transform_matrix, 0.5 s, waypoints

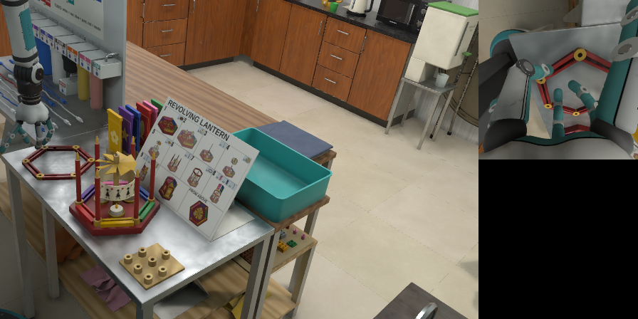R 427 210 861, -1 0 -100, 45 -90 0, 38, tips 0 -27 146, 113 -37 129, 16 21 146, -16 22 146, -113 -37 129. Base. Camera -258 -1159 1715, 70 51 -50, 65 -75 14
matrix: 0.895 0.446 -0.005 0.427 0.446 -0.895 0.002 0.210 -0.004 -0.004 -1.000 0.861; gripper: 0.038; thumb: 0.000 -0.027 0.146; index: 0.113 -0.037 0.129; middle: 0.016 0.021 0.146; ring: -0.016 0.022 0.146; little: -0.113 -0.037 0.129
base: 0.000 0.000 0.000

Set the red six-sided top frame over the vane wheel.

matrix: 0.898 0.439 0.005 0.429 0.439 -0.898 0.001 0.210 0.005 0.002 -1.000 0.820; gripper: 0.033; thumb: 0.000 -0.023 0.146; middle: 0.014 0.019 0.146; ring: -0.014 0.019 0.146; little: -0.112 -0.036 0.129
